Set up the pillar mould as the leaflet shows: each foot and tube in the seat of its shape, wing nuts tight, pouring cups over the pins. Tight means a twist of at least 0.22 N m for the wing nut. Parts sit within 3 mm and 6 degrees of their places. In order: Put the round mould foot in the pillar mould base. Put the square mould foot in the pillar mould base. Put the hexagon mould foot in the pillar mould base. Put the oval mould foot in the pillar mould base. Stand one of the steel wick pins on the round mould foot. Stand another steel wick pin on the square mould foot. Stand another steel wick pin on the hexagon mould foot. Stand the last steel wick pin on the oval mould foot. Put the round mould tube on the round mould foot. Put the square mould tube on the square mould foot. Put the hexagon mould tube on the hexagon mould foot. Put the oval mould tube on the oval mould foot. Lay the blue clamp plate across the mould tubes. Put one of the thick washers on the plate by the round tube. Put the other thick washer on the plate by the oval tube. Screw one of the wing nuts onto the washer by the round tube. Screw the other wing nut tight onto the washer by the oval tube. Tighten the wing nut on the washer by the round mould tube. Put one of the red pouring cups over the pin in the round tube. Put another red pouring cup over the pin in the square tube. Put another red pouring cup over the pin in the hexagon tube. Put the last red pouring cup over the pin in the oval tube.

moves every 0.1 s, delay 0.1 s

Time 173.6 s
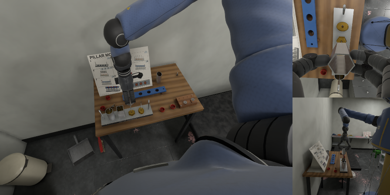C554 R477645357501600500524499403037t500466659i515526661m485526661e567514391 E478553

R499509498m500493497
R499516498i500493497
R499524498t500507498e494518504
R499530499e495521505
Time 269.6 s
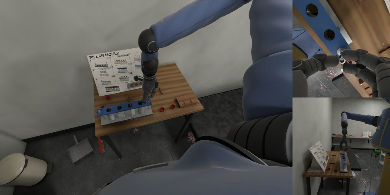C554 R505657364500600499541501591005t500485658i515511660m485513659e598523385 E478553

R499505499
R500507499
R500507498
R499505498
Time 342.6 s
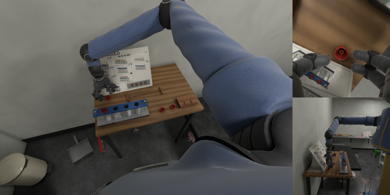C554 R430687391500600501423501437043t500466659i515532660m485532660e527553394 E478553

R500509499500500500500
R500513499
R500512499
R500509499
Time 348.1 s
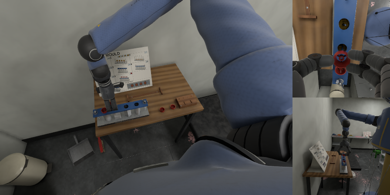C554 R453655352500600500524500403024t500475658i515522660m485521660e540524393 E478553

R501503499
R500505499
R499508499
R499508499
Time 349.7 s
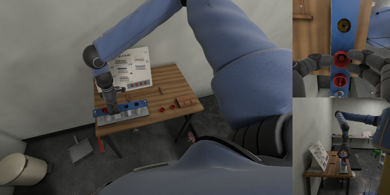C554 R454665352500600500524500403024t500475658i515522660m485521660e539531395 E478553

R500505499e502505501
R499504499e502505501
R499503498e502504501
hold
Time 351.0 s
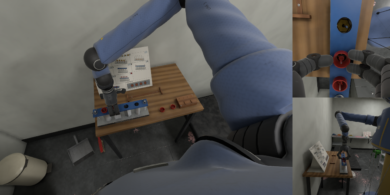C554 R454667352500600500524500403029t500472659i515524660m485523660e539531395 E478553

R501478499t500495500
R505470499
R521473502500501500500e529481499
R538482505e547486500
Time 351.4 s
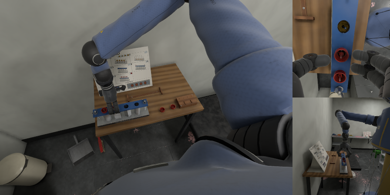C554 R456657353500600501524501403043t500466658i515531660m485531660e546524394 E478553

R549493507499502500500e556496499
R553502508e559503498
R554505509500502499500e559505496
R553505508e562507494
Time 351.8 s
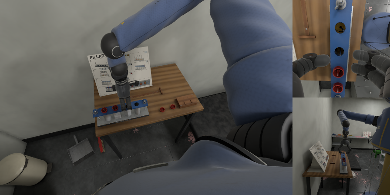C554 R474655356499600500522500402044t500466658i515532660m485532660e563523393 E478553

R554505507500502499500e564508490
R554505507e565508486
R554507507500501500500e565509482
R553508508500502500500e564511478
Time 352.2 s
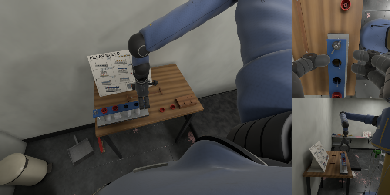C554 R501659359499600500519500402044t500466658i515532660m485532660e597527386 E478553

R551514508e560515477
R547522507501502499500e551519479
R538532506
R527541504
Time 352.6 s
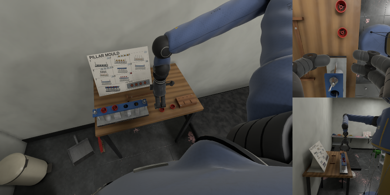C554 R520665363499600500517500401044t500466658i515532660m485532660e615532379 E478553

R516540502e519539492
R507533500
R503523499
R500512499
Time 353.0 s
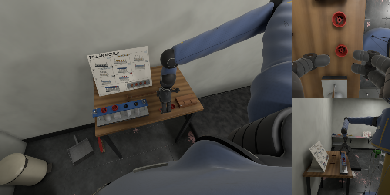C554 R529681364500600500516500401044t500466658i515532660m485532660e622545376 E478553

R499505498
hold
hold
hold
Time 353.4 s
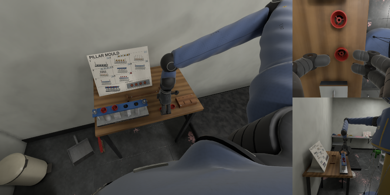C554 R529685364500600500516500401044t500466658i515532660m485532660e622547377 E478553

R499501499
R498503499499501500500
R498504499
R498505499500500500500
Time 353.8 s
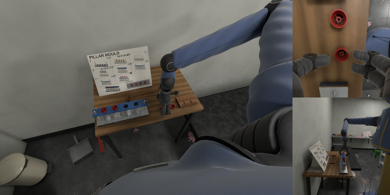C554 R528687364500600499515499401044t500466658i515532660m485532660e621548377 E478553

R499508499
R499510498
R500510498
R500508499
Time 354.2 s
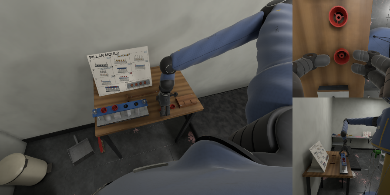C554 R528691364500600499516499401044t500466658i515532660m485532660e620551378 E478553

R500505499
R499502499
hold
hold
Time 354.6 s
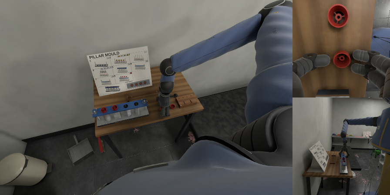C554 R528693364500600499516499401044t500466658i515532660m485532660e620552378 E478553

hold
Rt500507500i500495500m500495500
hold
Ri500495500
Rt500503500i500495500m500495500
Ri500495500m500495500
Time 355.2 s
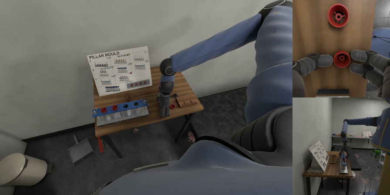C554 R528693364500600499516500401032t500473658i515527660m485527660e620552378 E478553

Rt500502500i500495500m500495500
Rt500503500i500495500m500495500
Rt500499500i500500501m500500501
Rt500500499i500499499m500499499
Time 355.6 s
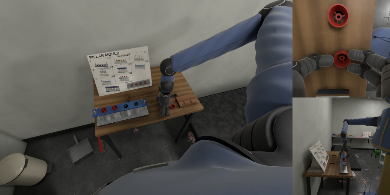C554 R528693364500600499516500401026t500474659i515522660m485523660e620552378 E478553

Rt500502498i500498498m500498498
hold
Rt500504498i500497499m500497499
Rt500504499
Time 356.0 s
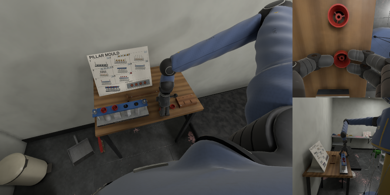C554 R528693364500600499516500401026t500474658i515522659m485522659e620552378 E478553

hold
hold
R500495498t500502500i500498500m500498500
R499489498
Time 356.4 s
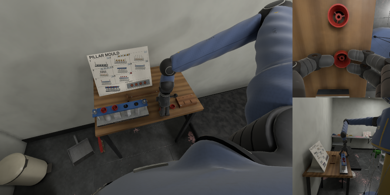C554 R528692364500600499516500401026t500474658i515522660m485522660e620552378 E478553

R499480498
R498472498i500498499
R494463498e503480498
R488456497t500503499e497475501
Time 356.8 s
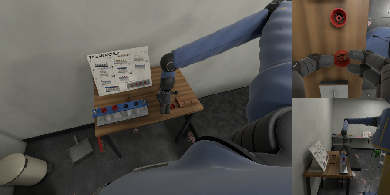C554 R527682363499600500516500401026t500474659i515522660m485522660e622546377 E478553

R480453496500499499500i500497499m500497499e491474505
R474455494e481475509
R467460493500499499500e472476513
R461466492500498500500t500504499i500496499m500496499e465477514
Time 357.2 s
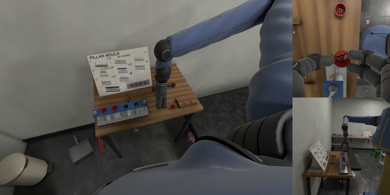C554 R517663362500600500517500401026t500474659i515522660m485522660e613536381 E478553

R457472492e459481515
R454477491499498500500e454485515
R451481490499498500500e451487515
R450485490500498500500t500503499i500497499m500497499e448489513
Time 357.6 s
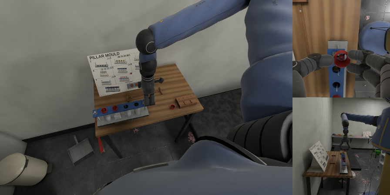C554 R497653359500600499520499402025t500474659i515522661m485522660e591527388 E478553

R450485491500498500500
R451486490500498500500
R452487490500498500500
R456492490e459495505
